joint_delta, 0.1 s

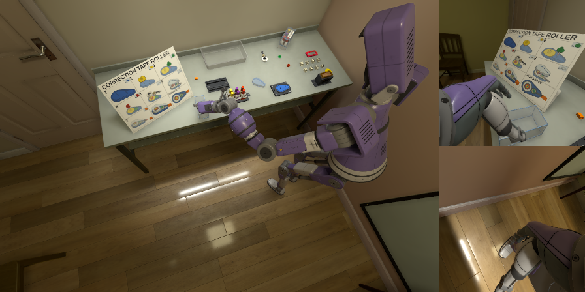R joints 12 20 -42 38 -130 23 -9, 76 -242 410, 48 19 -86, -87 -1 -49, 96, tips 15 -12 123, 21 106 124, 4 106 125, -13 107 122. L joints 55 35 -11 78 14 -59 81, 668 408 912, 55 -28 -79, -45 -89 0, 52, tips 15 -1 125, 15 -93 126, 6 -44 74, -10 -40 66. Torso joints 447. Base. Camera 142 814 1917, 25 -28 -93, -66 -75 5

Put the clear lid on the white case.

Rt500500500m500500500r500500500 L501499499495500504499499t500500500i500500500m500500500r500500500 B500500500
